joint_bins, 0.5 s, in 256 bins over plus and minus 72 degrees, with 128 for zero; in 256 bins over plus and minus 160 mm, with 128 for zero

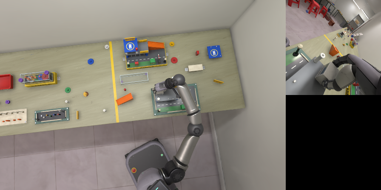R joints 118 55 72 55 -44 -90 -65, 537 -310 113, -3 2 -100, 36 93 1, 40, tips 12 10 104, 19 62 105, 5 63 105, -9 37 47. Torso joints 550. Base. Camera 385 -119 1319, 15 -7 -99, -46 -89 0

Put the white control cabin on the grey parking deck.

128 128 128 128 128 128 128 157 126 101 133 129 143 130 128 143 131 128 128 128 128 128 128 128
